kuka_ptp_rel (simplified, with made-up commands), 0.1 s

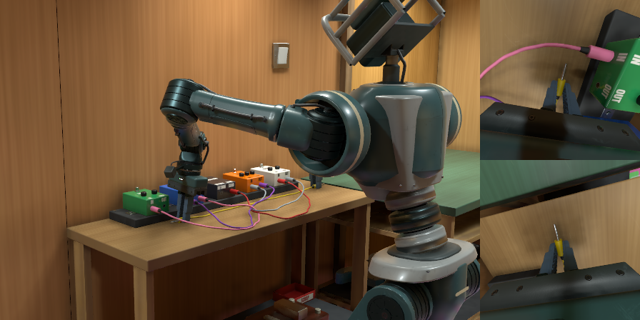R joints 101 52 -119 82 -86 73 -61, 519 -374 16, 1 -10 -99, -100 0 -1, 12. L joints 105 32 -126 89 -83 66 -37, 521 209 15, 7 11 -99, 100 0 7, 12. Torso joints 366. Base. Camera -711 1244 465, 69 -70 -18, -71 -70 1

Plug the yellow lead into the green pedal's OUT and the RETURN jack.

R: PTP_REL {A1 1.59, A2 2.09, A3 -0.05, A4 3.59, A5 -0.70, A6 0.78, A7 0.48}
R: GRIP(0.3)
L: PTP_REL {A1 0.88, A2 1.73, A3 1.05, A4 3.27, A5 -1.01, A6 1.28, A7 0.48}
L: GRIP(0.3)
